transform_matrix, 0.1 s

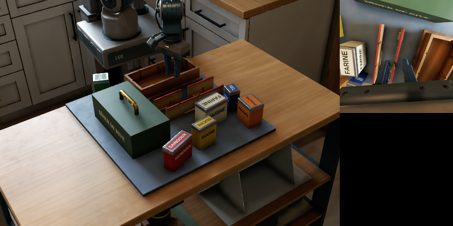R 541 -29 158, 0 0 -100, -93 -36 1, 26. Base. Camera 1726 -684 1015, -70 38 -60, 49 87 -3
matrix: 0.365 -0.931 -0.005 0.541 -0.931 -0.365 -0.004 -0.029 0.002 0.006 -1.000 0.158; gripper: 0.026
base: 0.000 0.000 0.000

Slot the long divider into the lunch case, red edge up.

matrix: 0.214 -0.977 0.003 0.569 -0.977 -0.214 -0.003 0.000 0.003 -0.003 -1.000 0.145
